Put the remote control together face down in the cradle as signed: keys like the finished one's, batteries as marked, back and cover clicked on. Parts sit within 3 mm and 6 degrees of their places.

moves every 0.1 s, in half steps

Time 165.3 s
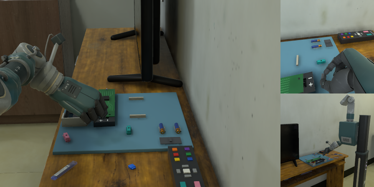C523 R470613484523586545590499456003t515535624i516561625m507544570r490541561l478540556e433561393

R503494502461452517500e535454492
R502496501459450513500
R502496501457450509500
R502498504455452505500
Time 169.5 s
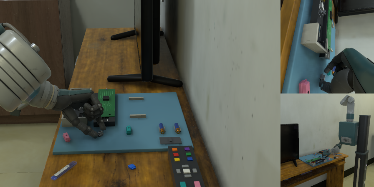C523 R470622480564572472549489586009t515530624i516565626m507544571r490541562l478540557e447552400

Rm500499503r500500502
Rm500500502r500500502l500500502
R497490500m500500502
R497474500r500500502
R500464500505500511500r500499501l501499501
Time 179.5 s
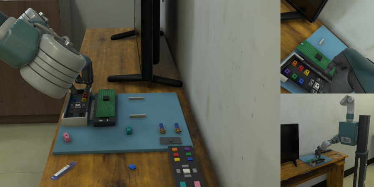C523 R457610518506600500598494517009t515530624i515564625m506543574r490541565l479540559e457562435

R549494447500438500500e509420372
R552498443500434500500e497414371
R551498445500432500500e485416382
R551500445502434501500e477420396
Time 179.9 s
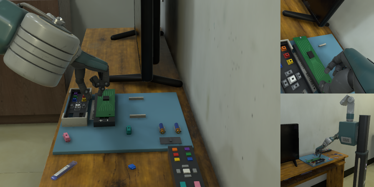C523 R468610507505600501580495559009t515530624i515564625m506544574r490541566l478539559e457546410

R553500445502434501500e477422418
R553500445502434501500e485416441
R548498453503442500500
R536498466503458500500
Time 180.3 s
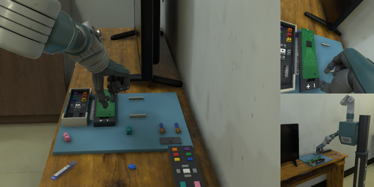C523 R479610495503600504546495588009t515530624i515564625m506544574r490541566l478539559e454529397

R524500476500468500500
R520500478500472500500
R520500478500474500500e512456511
R523502477498474499500e503482502
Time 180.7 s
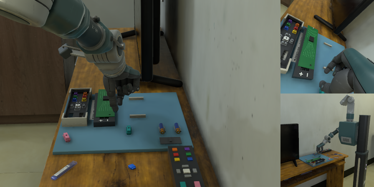C523 R484610490501600505527494596009t515530624i515564625m506544574r490541566l478539559e456519399

R523506477498472499500
R520508478500472500500
R517512480500472500500
R513518485500478500500
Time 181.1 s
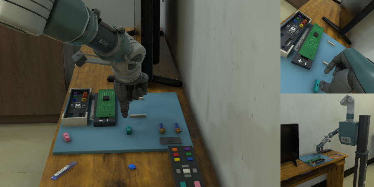C523 R489612485501600505508495600009t515530624i515564625m506544574r490541566l478539559e455524397

R509524491500486500500
R502518497500492500500
hold
hold
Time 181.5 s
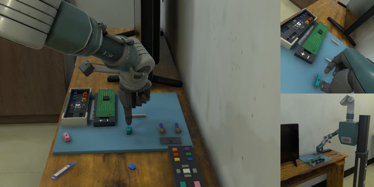C523 R490615484500600505501495600009t515530624i515564625m506544574r490541566l478539559e455528398

R497500500t500499500i500501500
R497508500t500493500i500507500
R498516499500502500500t500492500i500508500
R497522498
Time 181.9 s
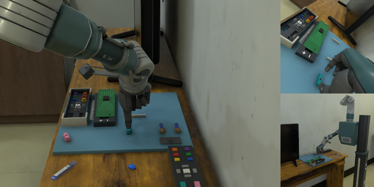C523 R490617483500600505501495600019t515523624i516570625m506544574r490541566l478539559e455529398

R498522499
R497522500
R498518503
R497512500
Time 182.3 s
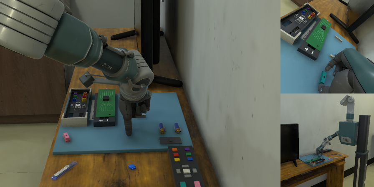C523 R490622483500600505501495600021t515522624i515572625m506544574r490541566l478539559e455532399

hold
hold
hold
R498496503t500502501i499497500
Rt500505501i499495500
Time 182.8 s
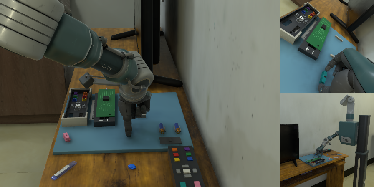C523 R490622483500600505501495600020t515523624i515571625m506544574r490541566l478539559e455532399

Rt500502500i500498500
Rt500506499i501495499m500500499r500500499l501500499
Rt500502500i500498500m500499500r500500501l501500500
Rt500503499i500497499r500499500
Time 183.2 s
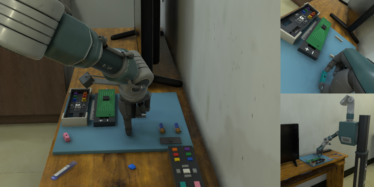C523 R490622483500600505501495600014t515526624i515568625m506543574r490540566l479539559e455532399

Rt500504499i500495499m500500497r500500498l500501498
Rt500505499m500500497r500500497l500500497
Rm500500497r500500497
R499496502m500500497r500500497l500500498
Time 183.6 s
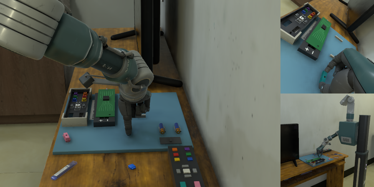C523 R490622483500600505501495600013t515527624i515567625m506543571r490540563l479539557e455532399

R499492502m500500497l500501498
R497488500r500501498
hold
R497496500
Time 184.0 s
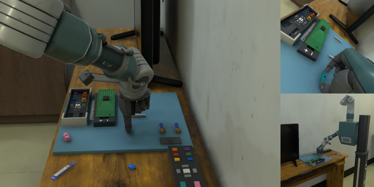C523 R490620483500600505501495600013t515527624i515567625m506543568r490541560l479540555e455531399

hold
hold
R499480502m500501499l500500499
R496464502
R483460510497500500500
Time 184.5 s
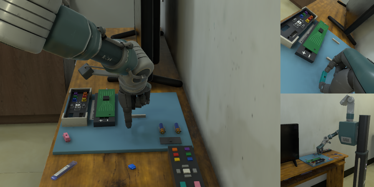C523 R490616484500600505502495600013t515527624i515567625m506544567r490541560l478540554e454529398

R465468522493500500500
R445478537488500499500
R428486550486500500500e529458535
R419494553483500500500e536456550
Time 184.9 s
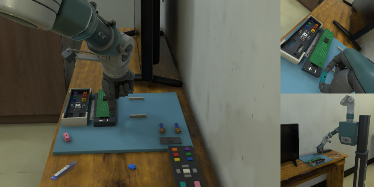C523 R478612491500600497501503600013t515527624i515567625m506544567r490541560l478540554e458522401

R418496555483500500500
R420500552483500500500
R424502549486500500500
R436506543488502499500
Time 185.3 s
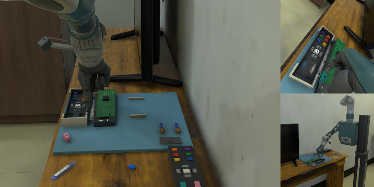C523 R463612501501599486501514599013t515527624i515567625m506544567r490541560l478540554e464518413

R449510535490502500500
R468516522
R483518510497500500500
R493512503
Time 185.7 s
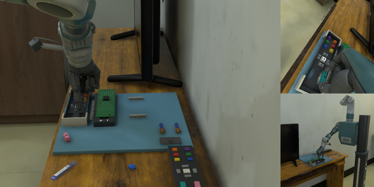C523 R457615504500598482502518598013t515527624i515567625m506544567r490541560l478540554e467522419

hold
R499500502
hold
R499502502
R500512503497500500500
R503522502494500501500
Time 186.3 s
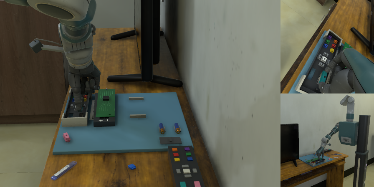C523 R457616505500598481502519598013t515527624i515567625m506544567r490541560l478540554e467523420

R502518501
hold
hold
Rt500503499i501497499
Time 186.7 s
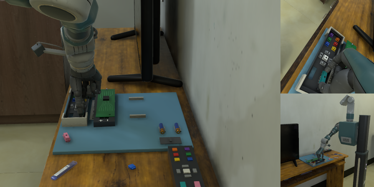C523 R458619505500598479502521598013t515527624i515567625m506544567r490541560l478540554e467524421

R498500503t500501500i500499500
Rt500499500i500501500
Rt500499500i500501500
Rt500498500i500502500
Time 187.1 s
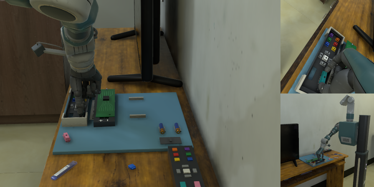C523 R458619505500598479502521598015t515525624i515568625m506544567r490541560l478540554e467524422

Rt500497500i500503500
Rt500497500m500500501r500500501l500500501
Ri500502500m500500504r500500502l500499502
R497496500m500499505l501498503
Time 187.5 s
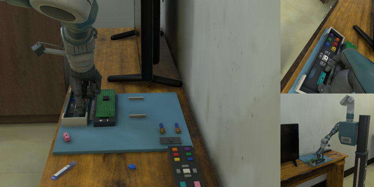C523 R458619505500598479502521598020t515523624i515570625m506544569r490541561l478540555e467524422

R498476499i500501500r500500502
R497456493501498498500m500500502r500500502l500500502
R493452471507490500500m500500502e486460451
R487462442514482500500r500500502l500500501
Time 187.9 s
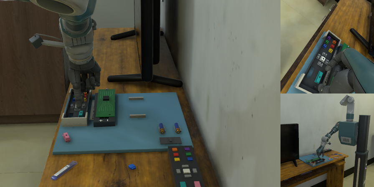C523 R458612503501598481499519598020t515522624i515572625m506543573r490541564l478539558e466519417

R485478421519476501500l500500502e448486393
R481490411520472502500r500500502e434500385
R483502410521472505500r500499501e424516393
R484510415521472505500e415536402
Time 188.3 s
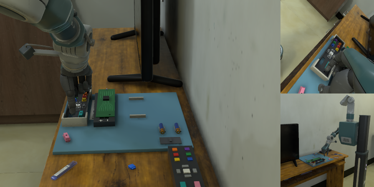C523 R454609485501600496481504598020t515522624i515572625m507543574r490541566l478539560e453519394

R488520430517476504500e427542427
R490532454510484502500e456534462
R495528479506492502500e484520489
R498516496e497508498
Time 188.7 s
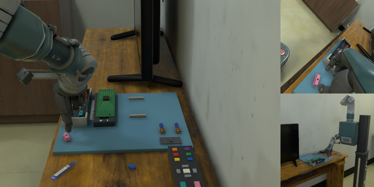C523 R452614475498600505469494595020t515522624i515572625m507543574r490540566l478539560e443525385

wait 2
R497498500
hold
R497502500i500501500
R496516502
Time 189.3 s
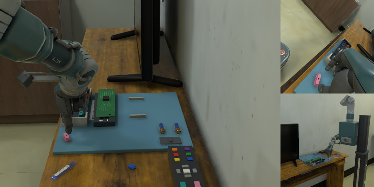C523 R452615475498600506469494595020t515522624i515572625m507543574r490540566l478539560e443526385

R493530503
R494534501
R496528502
R499514502
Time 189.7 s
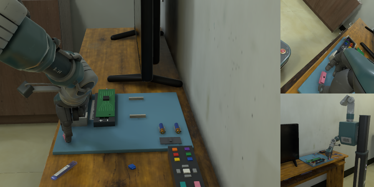C523 R452621475498600505469494595021t515522624i515573625m506543574r490540566l478539560e445529386

hold
hold
hold
Rt501504500i500496500
hold
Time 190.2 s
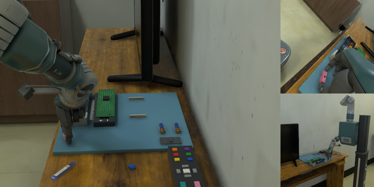C523 R452622475498600505469494595018t515524624i515571625m506543574r490540566l478539560e445529386

Rt500504500i500496500
hold
Rt500504499i500496499m500500498r500501498l501501498
Rt500504499i500496499m500500497r500500497
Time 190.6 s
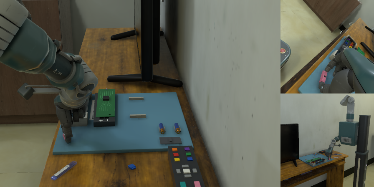C523 R452622475498600505469494595013t515527624i515568625m507543573r490540565l479539559e445529386

R497496500t500504499m500500497l501500497
R497492500m500500497r500500497l500500498
R498490503m500500497l500500498
Rl500501498
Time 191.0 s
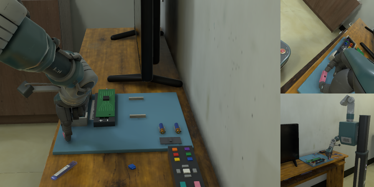C523 R452621475498600506469494595013t515528624i515568625m507543569r491540561l479540556e444528386

Rm500501498r499501498
hold
hold
R497480500
R498462503
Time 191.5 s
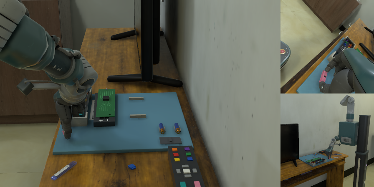C523 R452619475498600506469494595013t515528624i515568625m507544567r490541560l479540555e444528386

R497458518500504500500e501482498
R495468535500512500500e515484513
R495480560500520500500
R494488579500526500500
